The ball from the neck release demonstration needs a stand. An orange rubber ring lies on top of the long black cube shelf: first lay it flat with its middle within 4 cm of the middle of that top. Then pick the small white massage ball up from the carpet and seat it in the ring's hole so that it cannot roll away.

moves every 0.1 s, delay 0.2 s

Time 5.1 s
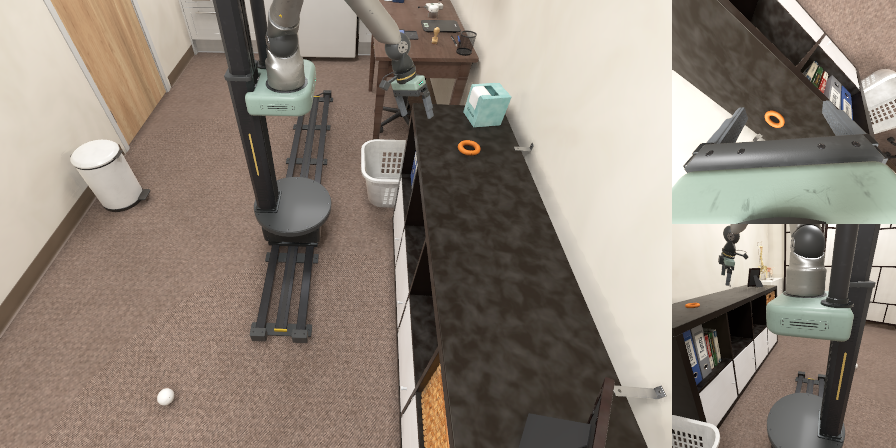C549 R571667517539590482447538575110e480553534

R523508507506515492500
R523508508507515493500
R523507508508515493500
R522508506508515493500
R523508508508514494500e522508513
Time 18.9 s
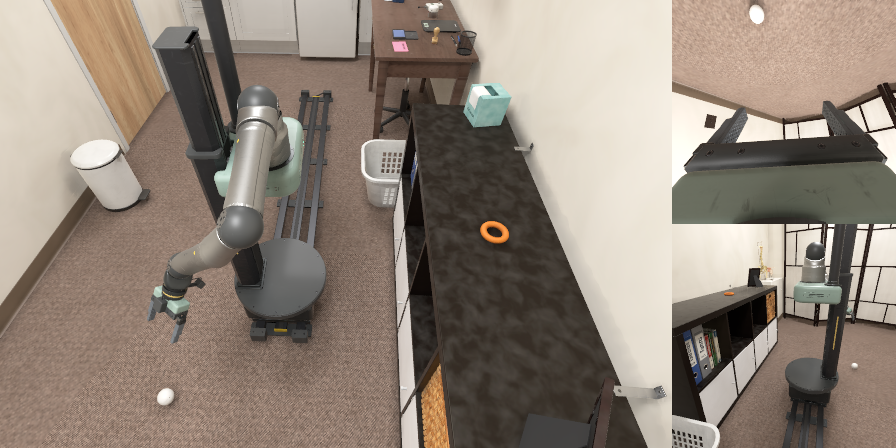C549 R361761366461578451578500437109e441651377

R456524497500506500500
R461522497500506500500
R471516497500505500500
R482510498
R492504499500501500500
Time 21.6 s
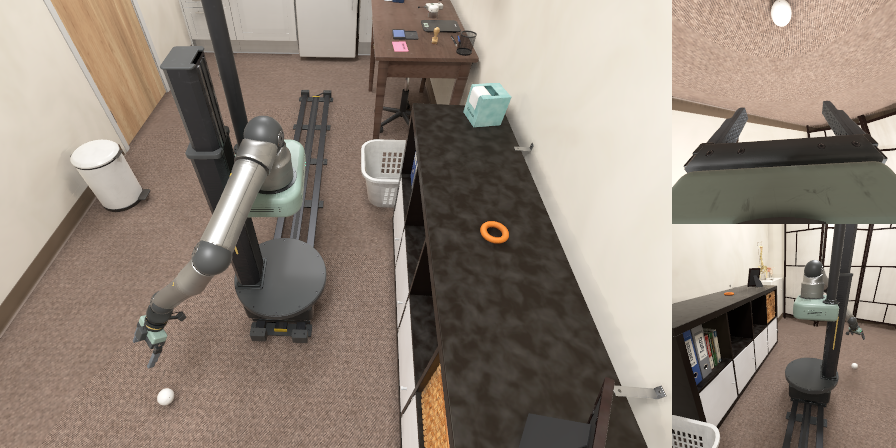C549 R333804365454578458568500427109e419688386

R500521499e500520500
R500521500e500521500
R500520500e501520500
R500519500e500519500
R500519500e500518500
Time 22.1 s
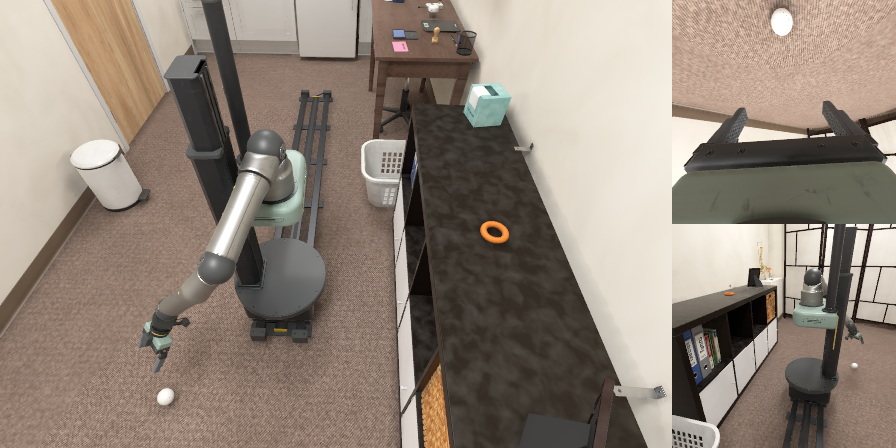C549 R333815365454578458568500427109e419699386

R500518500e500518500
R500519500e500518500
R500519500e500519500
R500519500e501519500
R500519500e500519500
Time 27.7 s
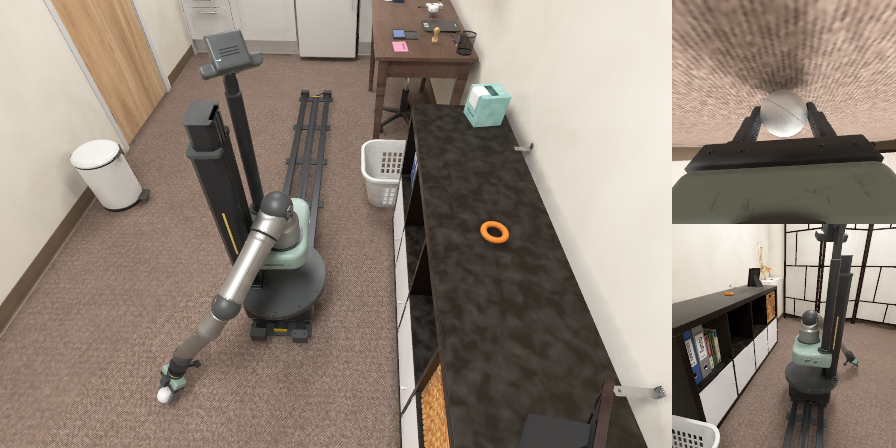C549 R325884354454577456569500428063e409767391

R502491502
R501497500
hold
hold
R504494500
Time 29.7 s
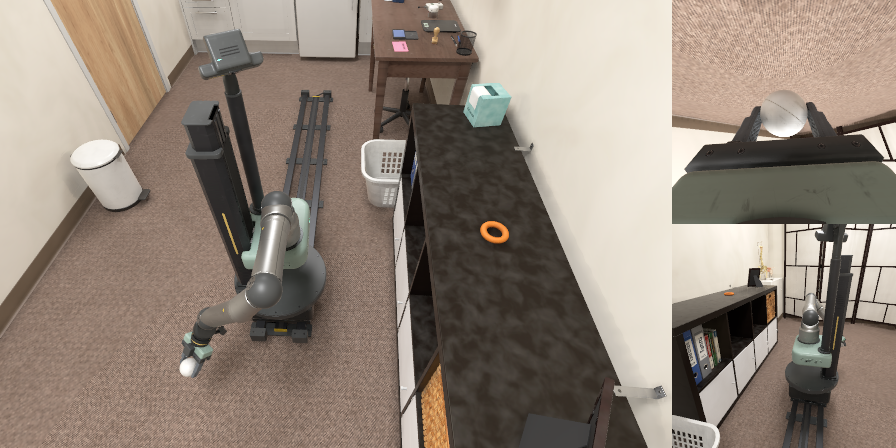C549 R368825360458577453575500434063e452713377

R532458492500497500500e528455522
R531458490500497500500e525456526
R532459488500496500500e521455529
R532459486500496500500e517456532
R532460485500496500500
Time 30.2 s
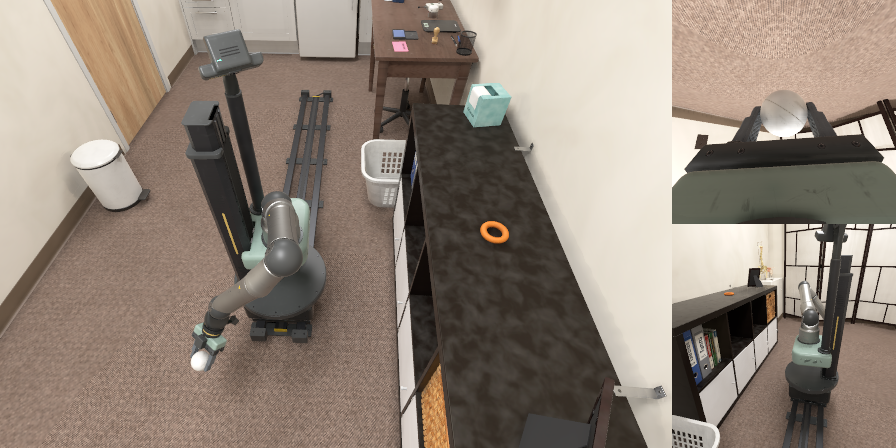C549 R387799356461577450579500439063e469682391

R532460486500496500500
R533460487500495500500
R534460488500495500500
R534461489500495500500
R535461490500495500500
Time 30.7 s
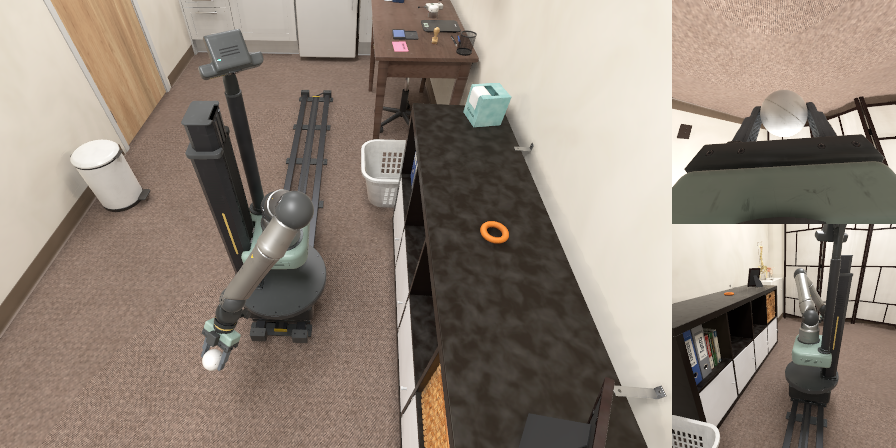C549 R404779349465578447584500446063e473663408

R536461491500495500500
R537462492500494500500
R537462493499494500500
R537463495499494500500
R538463496500494500500
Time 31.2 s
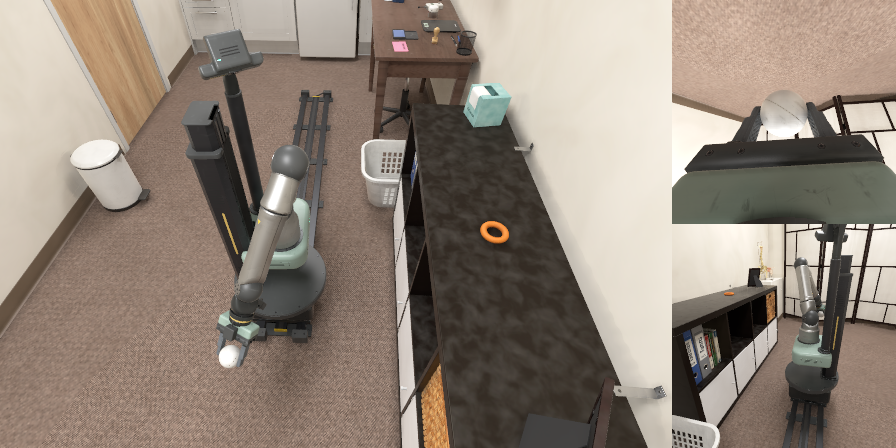C549 R424757344471578444589501454063e469646432

R539463496500493500500e476487530
R540464498500493500500
R540465500500493500500
R541465501500492499500
R541466503500492499500
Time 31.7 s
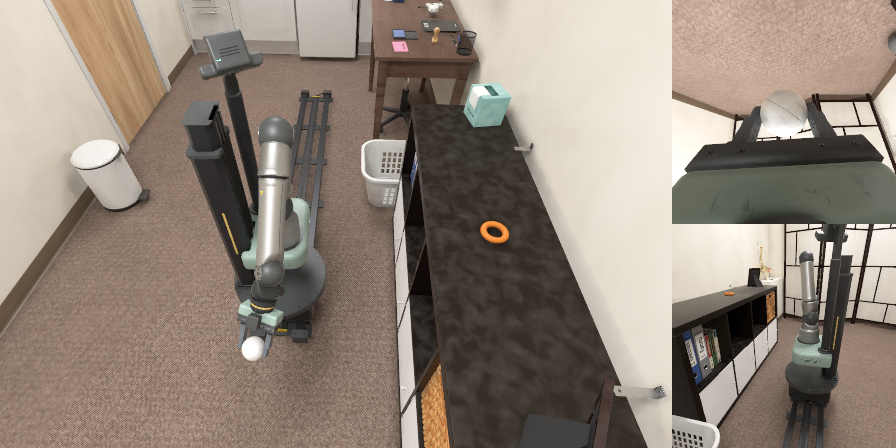C549 R448735342479577440594501467063e458637452

R542467505500491500500
R543467505500491500500
R543468507500491500500
R543469509500490500500
R543470512500489500500
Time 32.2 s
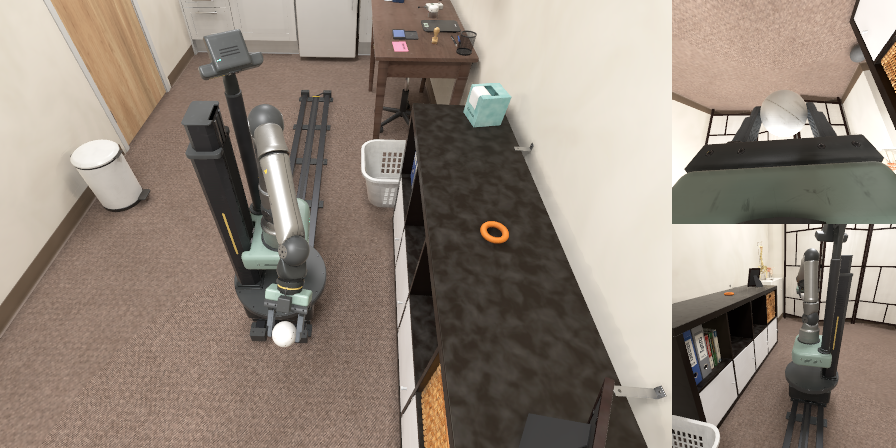C549 R469717344488578438598500481063e452636460

R544472514500489500500
R544473515499489500500
R544474517499488500500
R544475520500487499500
R544476522500487499500
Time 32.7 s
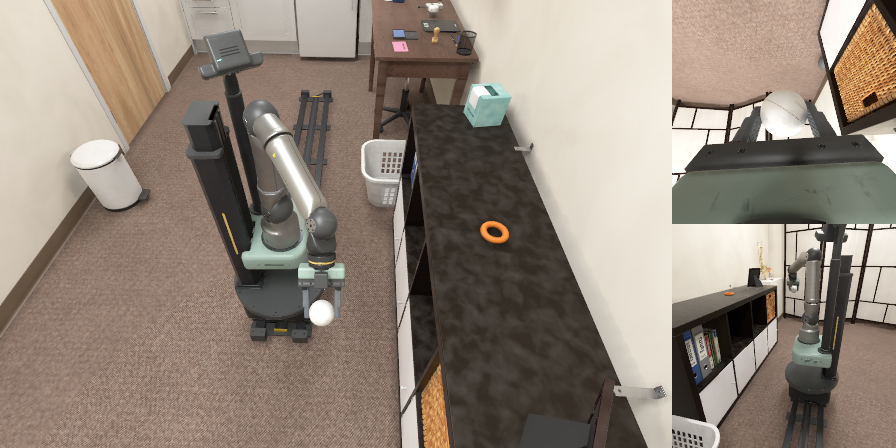C549 R494701351501577436600501502063e449635464

R544478524500486500500
R544480526500485500500
R543482529500485500500
R542484532500485500500
R542486534500484500500
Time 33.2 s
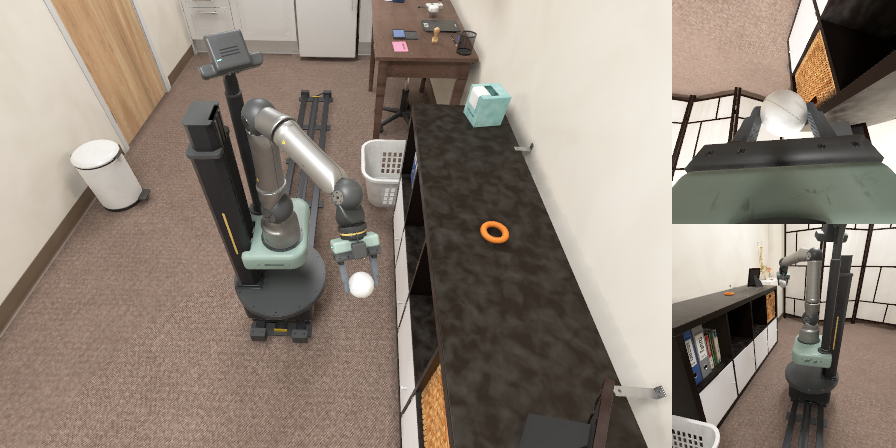C549 R521687365519577439595500531063e447635466

R540488536500483500500
R539490538500483499500
R537493540500483499500
R536495542500482500500
R536496542500482500500
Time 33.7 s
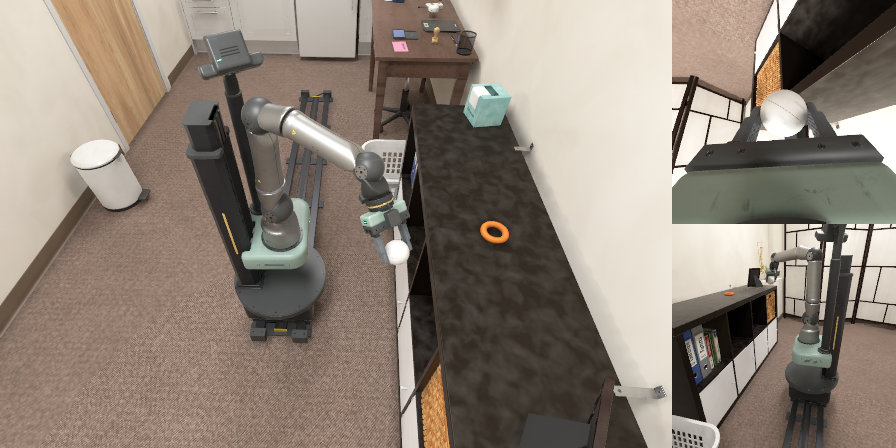C549 R541681383536577447583500556063e447635467

R539498538501483500500
R543499534501484500500
R546500530500485499500
R548499527500486499500
R549499524500488500500
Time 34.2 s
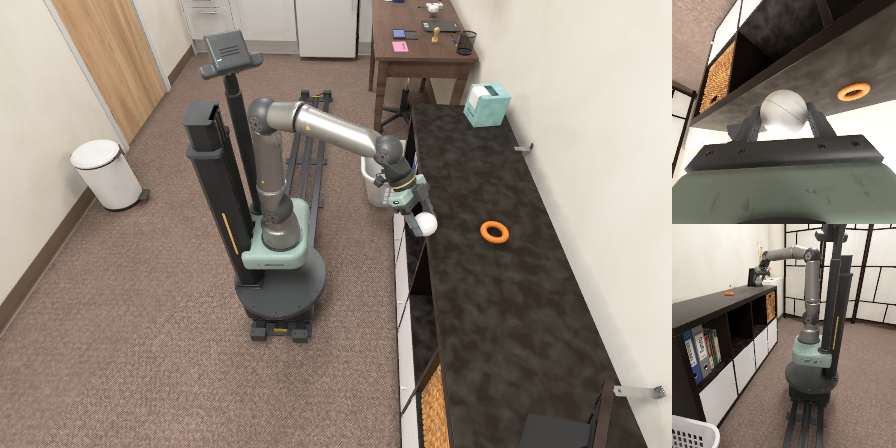C549 R566679407552577464557500582063e455635467

R549500521500488500500
R549501519500489499500
R547502517500490499500
R544506514500491499500
R539510510500493499500
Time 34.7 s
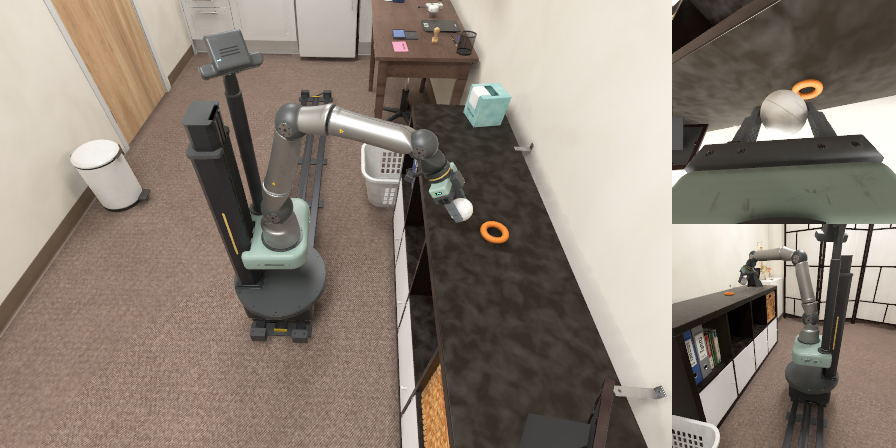C549 R591679418558577476539500592063e472638464

R528511505500495499500
R516510500
R506505499
hold
hold
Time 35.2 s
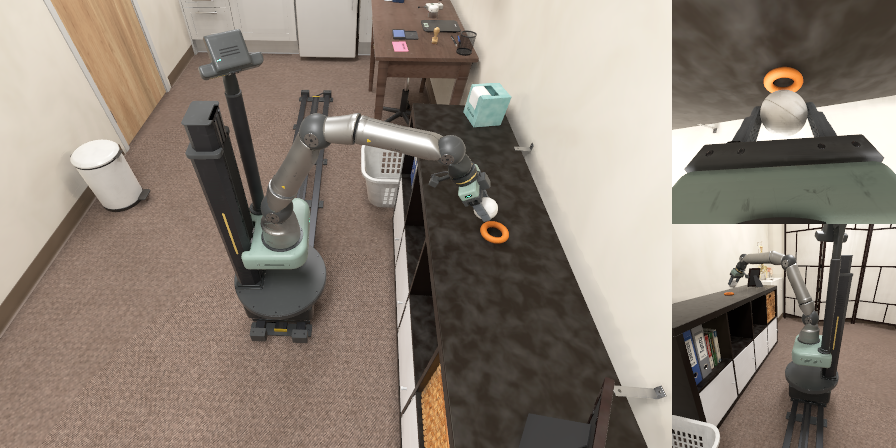C549 R609685423561577483528500596063e487644461

R500500500
R501500500
R506503498
R512507497
R518512495
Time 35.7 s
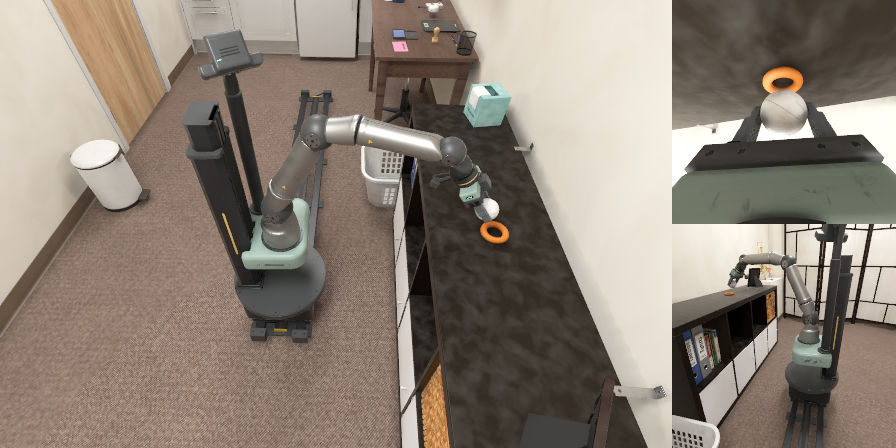C549 R610685423562577483528500596063e488645461

R521513494499500500500
R519516494
R513516496
R507515498
R503513499
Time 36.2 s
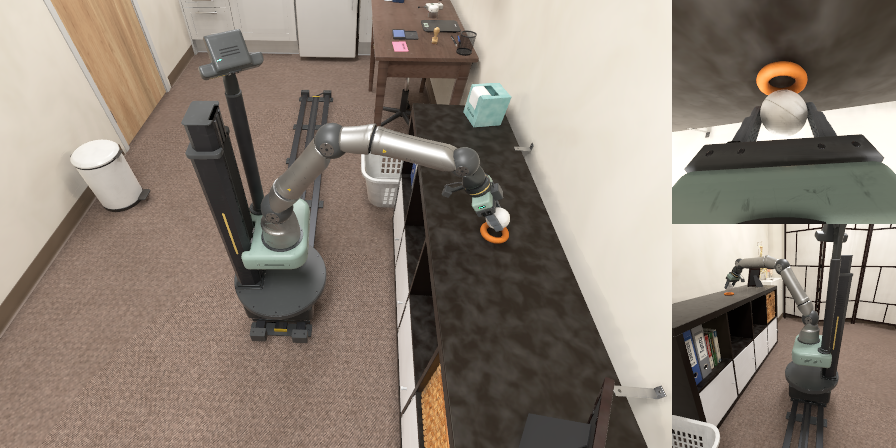C549 R620693420561577482528500596063e497650459

R501511499
R500509500
R500505500
hold
hold
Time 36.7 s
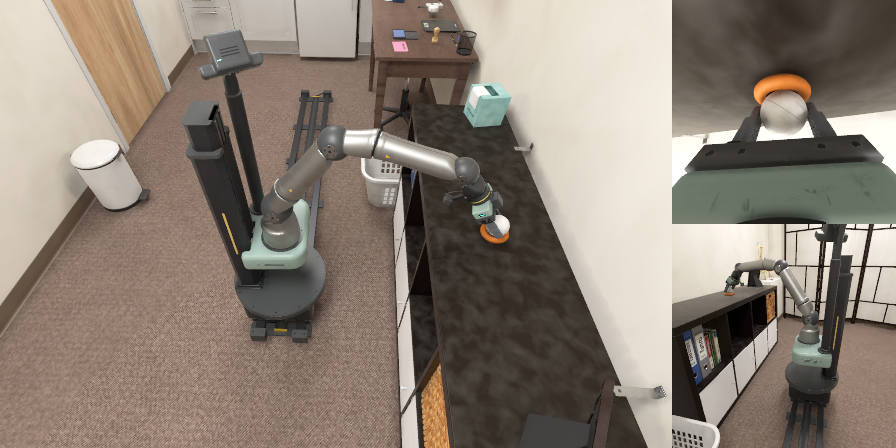C549 R621699419561577482528500596063e499652459

R499500500500500500531
hold
hold
hold
R500499500
R497495501
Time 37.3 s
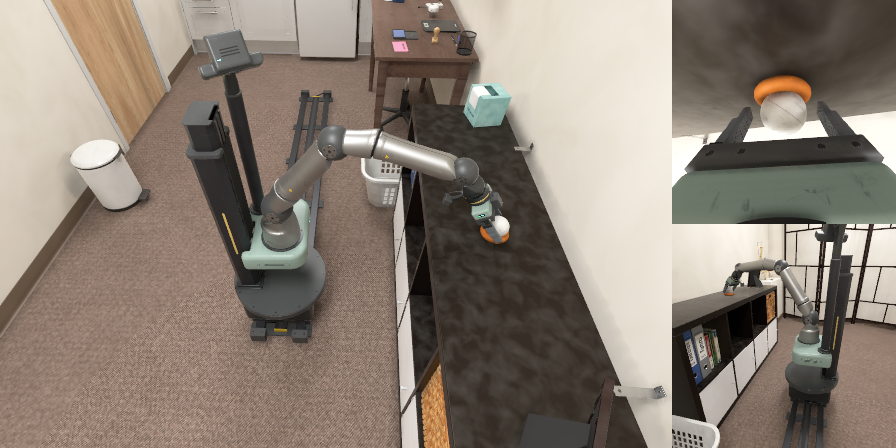C549 R621699419561577482528500596094e499651459

R492489502500500500506
R485479505
R479472506500500500505
R476467507
R475466508500500500504
